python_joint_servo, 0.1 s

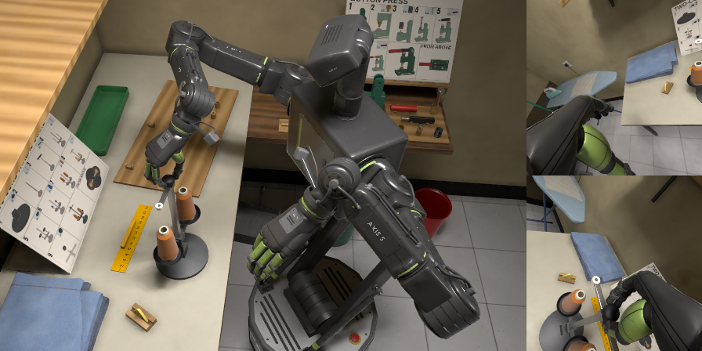R joints 112 40 -89 118 76 -84 73, 457 -103 358, 0 0 -100, 100 10 0, 23, tips 15 27 124, 24 64 126, 6 66 125, -10 43 56, -22 41 51. L joints 124 70 -74 129 98 -101 60, 342 257 447, 0 -1 -100, -100 0 0, 96, tips 15 12 123, 21 -106 124, 4 -106 125, -13 -107 122, -28 -104 102. Torso joints 465. Base. Camera 633 724 1311, -31 -58 -75, -89 45 2
right.servo_j([1.961, 0.704, -1.558, 2.060, 1.334, -1.473, 1.280])
right.gripper.move(0.023)
right.move_thumb(0.015, 0.027, 0.124)
right.move_index(0.024, 0.064, 0.126)
right.move_middle(0.006, 0.066, 0.125)
right.move_ring(-0.010, 0.043, 0.056)
right.move_little(-0.022, 0.041, 0.051)
left.servo_j([2.165, 1.221, -1.286, 2.250, 1.713, -1.762, 1.044])
left.gripper.move(0.096)
left.move_thumb(0.015, 0.012, 0.123)
left.move_index(0.021, -0.106, 0.124)
left.move_middle(0.004, -0.106, 0.125)
left.move_ring(-0.013, -0.107, 0.122)
left.move_little(-0.028, -0.104, 0.102)
torso.move(0.465)
base.move(0.000, 0.000, 0.000)

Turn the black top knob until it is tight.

right.servo_j([1.981, 0.655, -1.569, 2.050, 1.323, -1.567, 1.438])
right.gripper.move(0.021)
right.move_thumb(0.015, 0.026, 0.124)
right.move_middle(0.006, 0.067, 0.125)
right.move_little(-0.021, 0.041, 0.051)
left.servo_j([2.166, 1.221, -1.285, 2.251, 1.714, -1.763, 1.046])
